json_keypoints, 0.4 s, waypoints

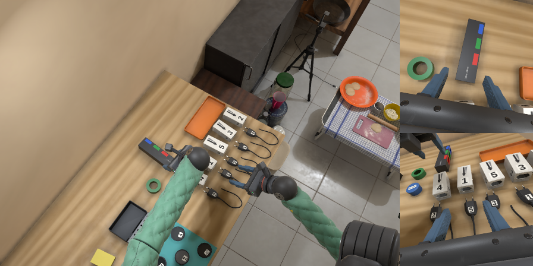R 458 -464 71, 83 -9 -54, -11 -99 0, 62. L 709 -405 84, 54 -12 -84, -22 -98 0, 66. Camera 428 88 1411, 16 -43 -89, -91 -42 5
{"right": {"points": [358.0, -452.8, 136.5, 462.7, -423.5, 71.3, 453.3, -504.8, 71.0]}, "left": {"points": [644.5, -390.0, 184.4, 699.5, -446.9, 84.3, 718.1, -362.4, 83.9]}}

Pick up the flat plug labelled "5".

{"right": {"points": [383.6, -459.9, 79.2, 487.7, -440.5, 14.4, 479.8, -503.9, 14.3]}, "left": {"points": [666.3, -399.8, 121.9, 720.4, -456.1, 21.1, 739.1, -371.6, 21.1]}}
